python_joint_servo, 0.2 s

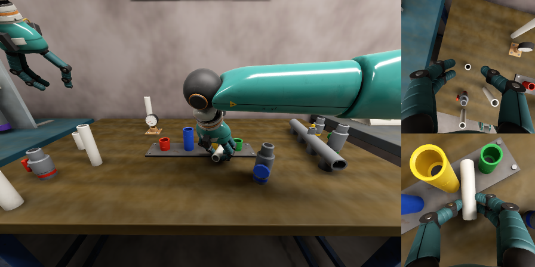R joints 75 25 -68 84 -144 91 8, 563 -54 27, 45 -22 -87, -44 -90 0, 20, tips 0 -17 145, 12 20 146, -12 20 146. L joints 69 67 -32 76 -115 86 -61, 631 439 228, 41 9 -91, 21 -98 -1, 47, tips 0 33 146, 12 -31 147, -12 -31 147. Torso joints 463. Base. Head 0 25. Camera 199 0 264, 91 0 -42, 0 -100 0
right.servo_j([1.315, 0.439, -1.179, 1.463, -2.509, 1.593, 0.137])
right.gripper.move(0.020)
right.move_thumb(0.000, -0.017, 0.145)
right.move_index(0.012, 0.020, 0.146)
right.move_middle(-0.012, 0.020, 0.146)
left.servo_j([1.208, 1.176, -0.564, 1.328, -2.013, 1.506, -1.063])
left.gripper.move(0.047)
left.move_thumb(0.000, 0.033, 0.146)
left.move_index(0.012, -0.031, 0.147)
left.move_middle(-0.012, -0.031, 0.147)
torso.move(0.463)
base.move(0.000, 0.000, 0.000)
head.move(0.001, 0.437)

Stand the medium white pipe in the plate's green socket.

right.gripper.move(0.004)
right.move_thumb(0.000, 0.009, 0.131)
right.move_index(0.012, -0.001, 0.137)
right.move_middle(-0.012, -0.002, 0.138)
left.move_thumb(0.000, 0.032, 0.146)
